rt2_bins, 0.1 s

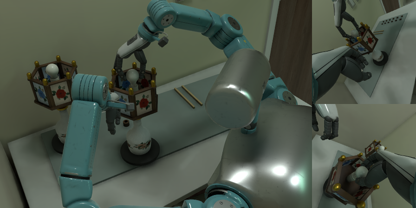R 562 -54 350, -2 0 -100, 86 51 -2, 34, tips 16 22 125, 24 71 125, 7 71 125. L 499 140 312, 0 0 -100, -50 87 0, 24, tips 15 -27 124, 24 -66 125, 6 -66 125. Base. Camera 2 682 927, 43 -67 -60, -86 -51 -5

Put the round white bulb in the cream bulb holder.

0 128 128 128 128 128 90 206 128 128 128 128 128 128 128 128 128 128 128 128 128 128 128 192 128 128 128 128 128 128 128 128 128 128 128 128
